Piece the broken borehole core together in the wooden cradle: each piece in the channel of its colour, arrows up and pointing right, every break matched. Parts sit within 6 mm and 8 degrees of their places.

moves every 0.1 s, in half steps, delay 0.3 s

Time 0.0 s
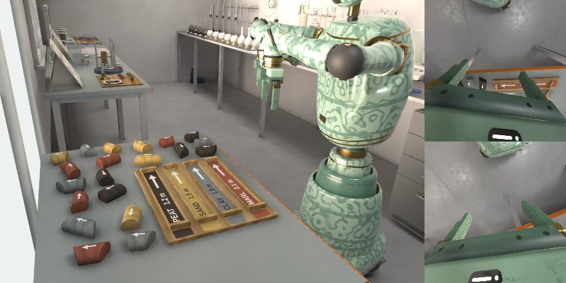C523 R555590614501600500513500401110e557532687 L549583536500600501514501401110e585536473

hold
R500506500 L500506500e498492502
R500522500e494514500 L500522500e498486498
R500538500500500498500e488526500 L500538500e496494496
R500546500e486538500 L498546498500500498500e492508496
R500546500e486540500 L500546500e492512496
R500538500e486534500 L502538500e494510496
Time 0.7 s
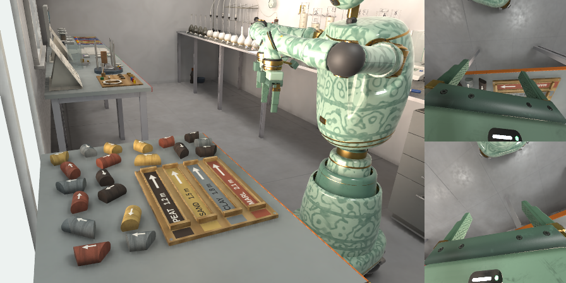C523 R555595614501600500513500401110e556535686 L549589536500600501514501401110e585535472

R504526500500500502500e486530500 L504524500500500502500e496506496
Le500494498
hold
hold
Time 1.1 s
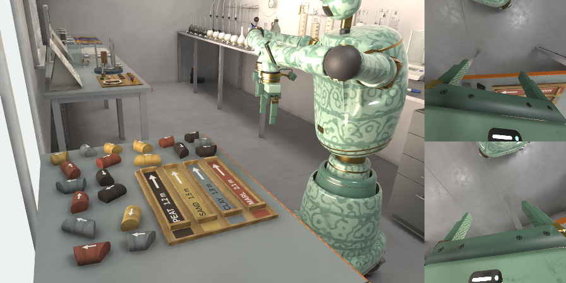C523 R555604614501600500513500401110e553542686 L549597536500600501514501401110e583537472

hold
hold
hold
B501501500
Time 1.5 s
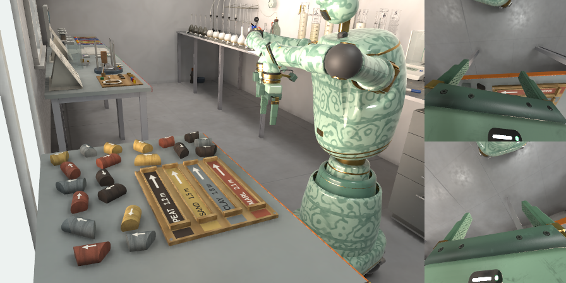C523 R555604614501600500513500401110e552544686 L549597536500600501514501401110e584536471

B502501499
B504502499
B506504499
B508505498
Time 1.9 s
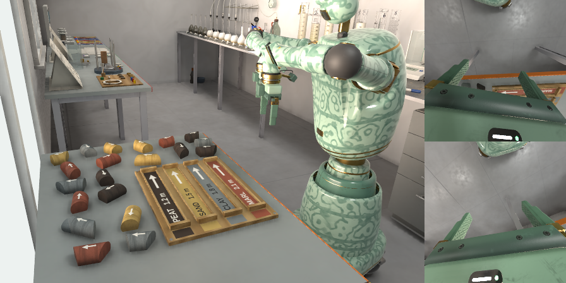C523 R555604614501600501513500401110e552544686 L549597536500600501513501401110e583536471

B509506497
B511507497
B513508497
B514508497
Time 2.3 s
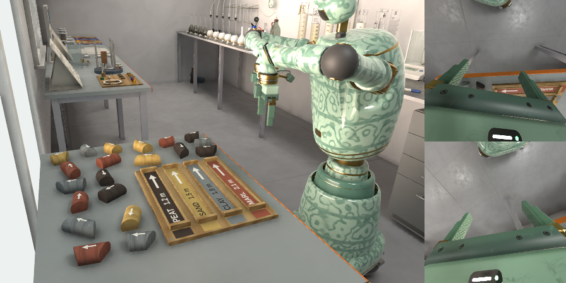C523 R552604612501600500512500401110e549544684 L545597534500600501513501401110e579536469

B515509496
B516510496
B518511495
B519512495
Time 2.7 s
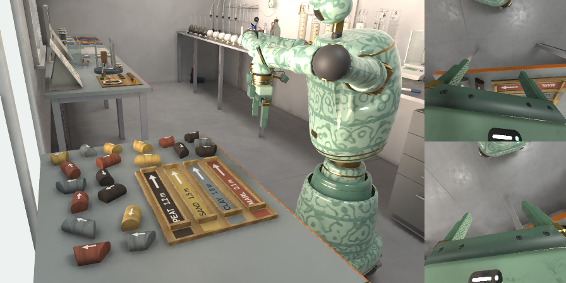C523 R547604609501600501512500401110e546544682 L540597531500600501512501401110e574536467

B520512495
B521513495
B522514495
B523514494
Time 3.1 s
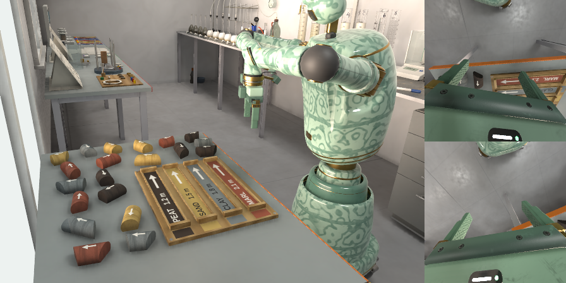C523 R539604604501600500510500400110e539544676 L531597526500600501510501401110e563536461

B523514494
B524515494
B525515494
B525515494
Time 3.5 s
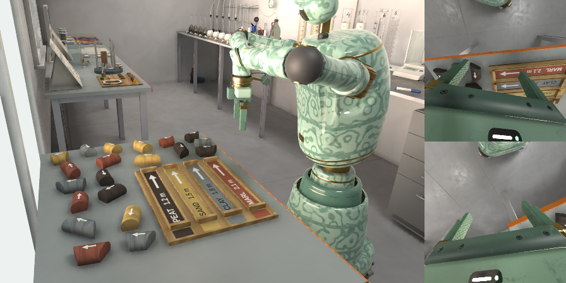C523 R530604599501600500508500400110e531544671 L521597521500600501509501400110e552536455

B525515494
B525515493
B524515493
B524515494
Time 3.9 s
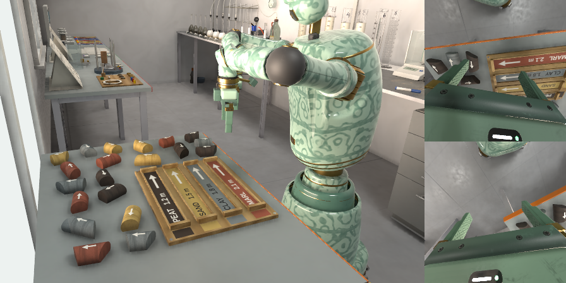C523 R522604594501600500507500400110e525544667 L511597516500600501507501400110e542536450

B524515494
B524515494
B524515494
B523514494
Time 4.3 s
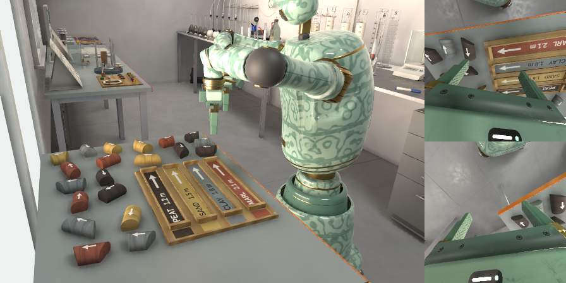C523 R512604588501600500505500400110e516544661 L500597511500600501505501400110e530536445

B522513494
B521513495
B519512495
B519512495
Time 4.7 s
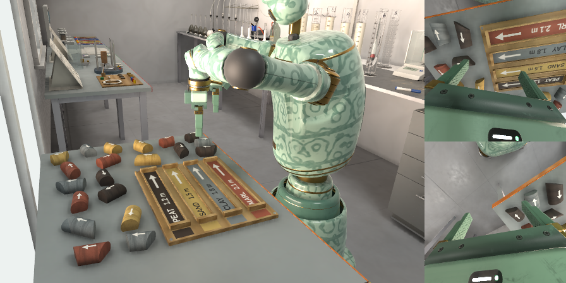C523 R502604583501600500503500400110e506544655 L487597506500600501503501400110e515536438

B518511496
B516510496
B515509496
B514508496
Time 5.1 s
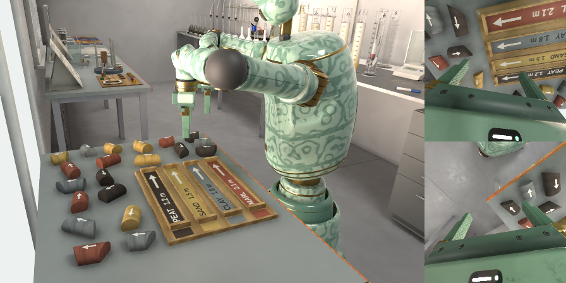C523 R494604579501600500501500400110e500544651 L478597502500600501501501400110e505536434

B512507497
B510507498
B509506498
B508505498
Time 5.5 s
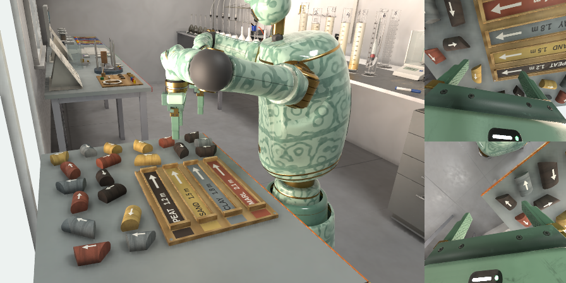C523 R488604576501600500500500400110e495544648 L472597499500600501500501400110e497536431

B506503498
B504502499
hold
hold
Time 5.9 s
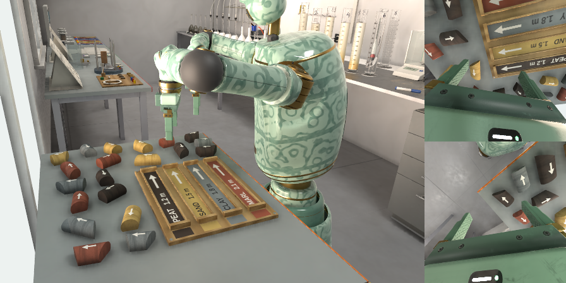C523 R485604575501600500499500400110e492544647 L468597498500600501500501400110e494536430

hold
hold
hold
R479502495500514500500 L504504512500514500460
R452504488500530500500 L506508527498530500460
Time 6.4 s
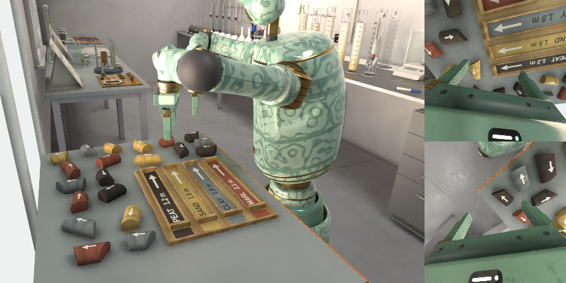C523 R485604575501600500499500400110e492544646 L468597498500600501500501400110e493536429

R421508480500548500500 L508514547498548500465
R396510476498562500500 L511518563500564500500
R387510471498572502500 L514522571500574500500
R387510469500578502500 L514524575500578500500
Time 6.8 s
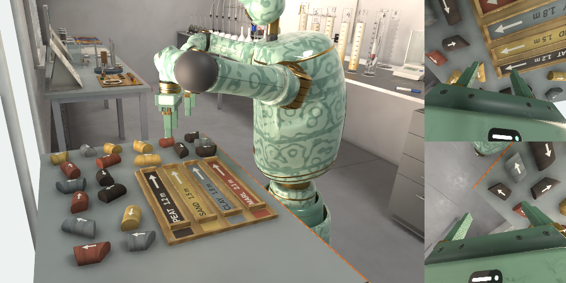C523 R474605572501600500478501402110e489545643 L469599504500600500478500402065e489538434

R395512470500578502500 L514524575502578500500
R405512468500578502500 L514524575502578500500
R419512469498578502500 L514524575500578500500e471546569
R431512469499578504500 L516524575500578500500
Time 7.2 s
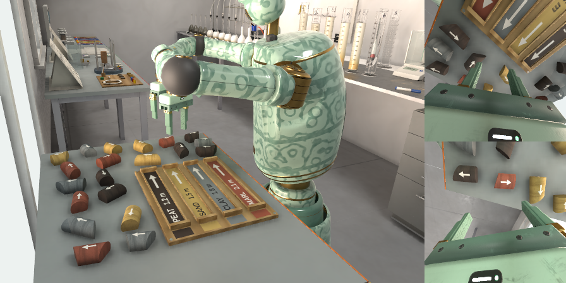C523 R453607566502600500434501425110e483548634 L472604518500600499433499426057e482542444

R445512469500580502500 L514524577502580500500
R461512467500580502500 L514524577502580500500
R475512467500580502500 L516524576500578500500
R488512467500578502500 L514524577500578500500e498550575
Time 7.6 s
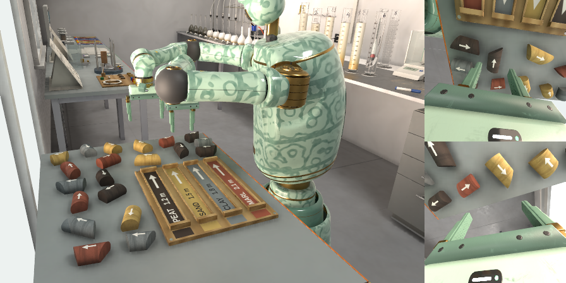C523 R436611560501600500403501474110e477552621 L475609534500600500403500476057e475552460

R500512468498578502500 L514524575502578500500e506554574
R506512469498576502500e499528480 L514522573502576500500e510550571
R512510472500568500500e500526482 L513520565500570502500
R515508478500556500500 L510518555500558502500
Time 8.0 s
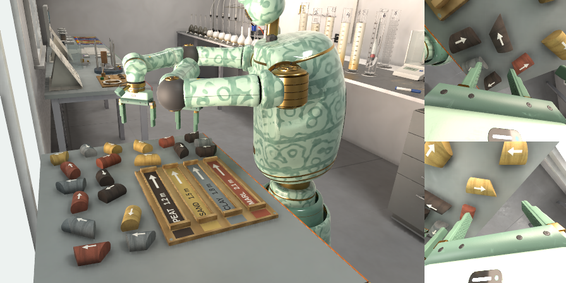C523 R431614551501600500409501541110e475557610 L478616553501600500410501543057e474564481

R512504482500542502500 L507512539502542502500
R509504489500528500500 L505508525502526500500
R505502493500514500500 L502504512500512500500
hold
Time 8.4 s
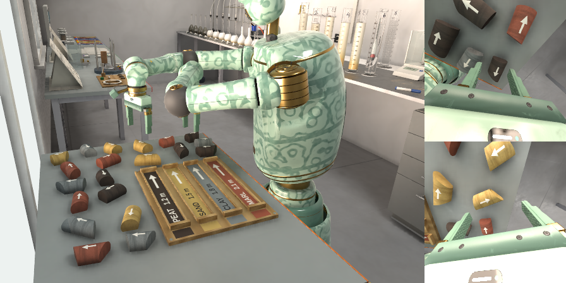C523 R434616547500600500435500576110e475561606 L480619566500600500437500578057e477572493

hold
hold
hold
E501502
L502498500 E506519
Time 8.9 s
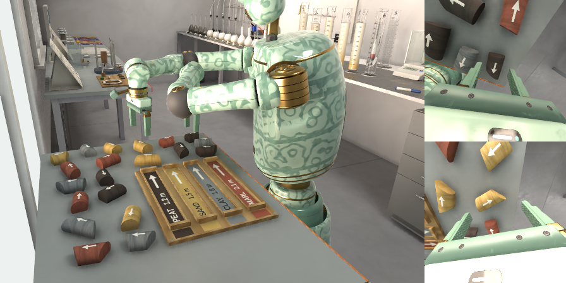C523 R434616546500600500440500580110e475562606 L481620567500600500441500581057e478573495

E516546
E524571
E527579
E522563
hold
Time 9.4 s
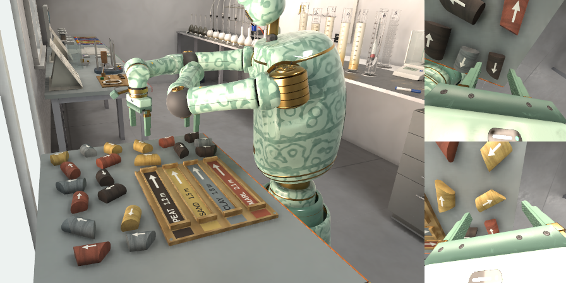C523 R434616546500600500440500580110e475562606 L481620567500600500441500581057e478573495

hold
hold
hold
hold
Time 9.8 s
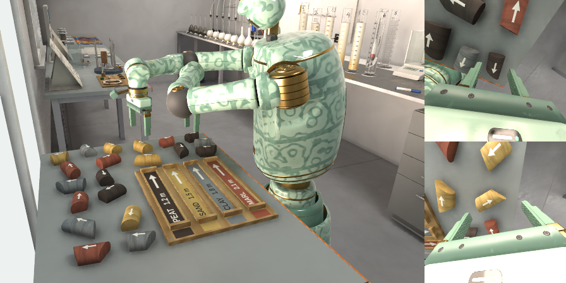C523 R434616546500600500440500580110e475562606 L481620567500600500441500581057e478573495

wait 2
L504516500
L506534500500502502500
L504538500
L502534500
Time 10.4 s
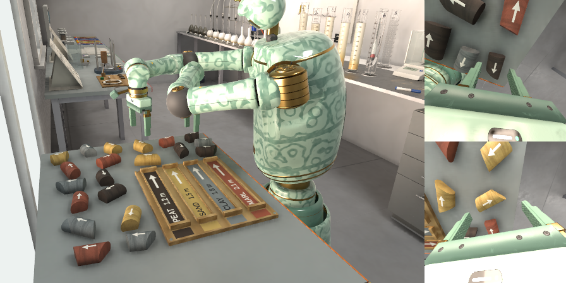C523 R434616546500600500440500580110e475562606 L481620567500600500441500581057e478573495

L502528500
L502520500
L502512500
L500504500502500500476
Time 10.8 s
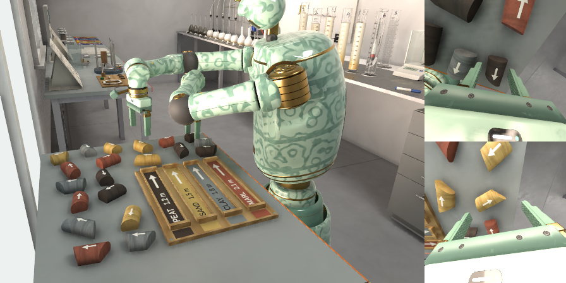C523 R434616546500600500440500580110e475562606 L481628567500600500442500581057e479578495

hold
L502500500500500500500
hold
R502498500500500500460 L502496500
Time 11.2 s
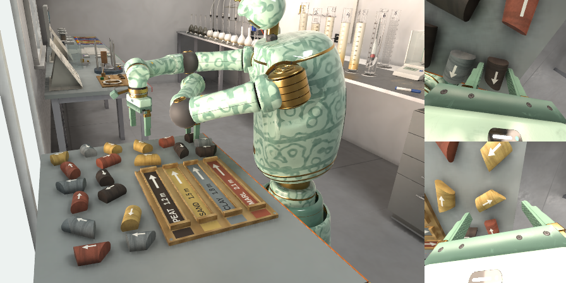C523 R434616546500600500440500580110e475562606 L481631567500600501442499581041e480581494

R500498500500500500460 L502478500
R500498500500500500461 L500458498
L500450494500498500500e490468498
L500448486500496500500e488468488
L500450462500488500500
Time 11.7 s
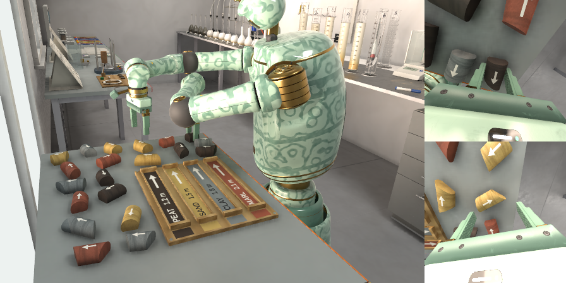C523 R434616546500600500440500580074e475562606 L481629567500600500442500581041e479579495

L500456434500482500500
L500472402500474498500
L499492380498466498500e495482384
L499500368498462498500e507490372
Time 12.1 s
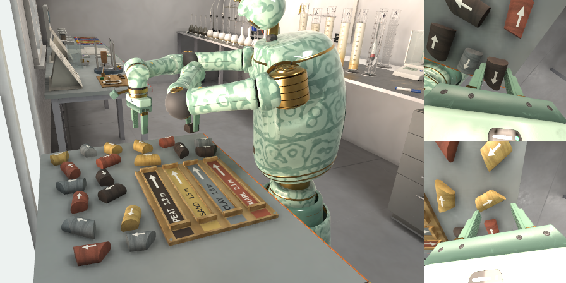C523 R434616546500600500440500580066e475562606 L481617561499600501437499578041e475569486

L499500366498462498500e519490368
L499500368498462498500e531490370
L499500368498462498500e545490370
L499498366498462498500e561490370
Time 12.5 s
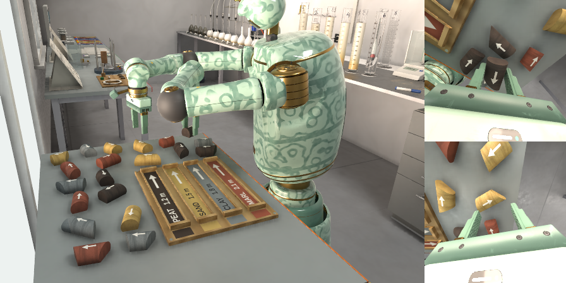C523 R434616546500600500440500580066e475562606 L480615539499600501422499562041e475567466

R502498500 L499498368498462500500
L501500368498462500500
L501500370498462498500
L499500368500462498500
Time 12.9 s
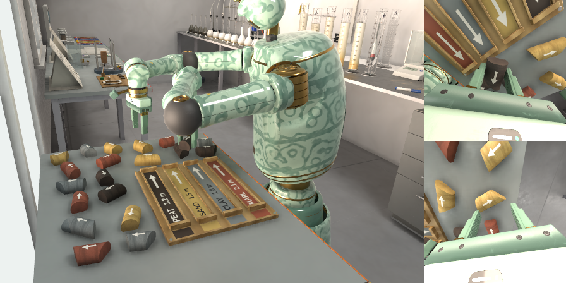C523 R434616546500600500440500580066e475562606 L480615506500600501406499534041e490564430

R504498502 L499500366500462500500
R518500506 L499500366498462500500
R534504510 L499500370498464500500
R554508518 L497500368498462500500
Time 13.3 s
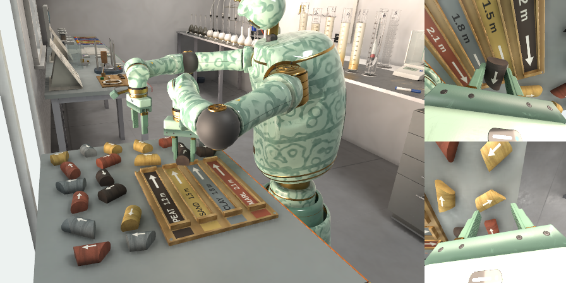C523 R434616546500600500440500580066e475562606 L479615477500600501400500506041e514562409

R572508524 L497500370498462500500
R576508526 L499500386498468500500
R566508522 L500500408498474500500
R550510516 L500500434498482500500
